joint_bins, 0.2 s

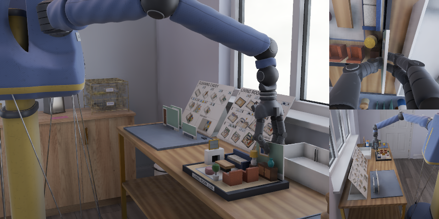R joints 98 55 -122 73 -66 6 97, 825 -657 123, 3 -8 -100, 97 22 1, 0, tips 0 -12 176, 15 11 178, -15 11 178. Torso joints 817. Base. Camera 194 -1858 508, 20 96 -18, 98 -20 -2

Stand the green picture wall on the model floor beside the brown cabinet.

128 128 128 129 128 128 128 0 128 128 128 128 128 128 128 128 128 128 128 128 128
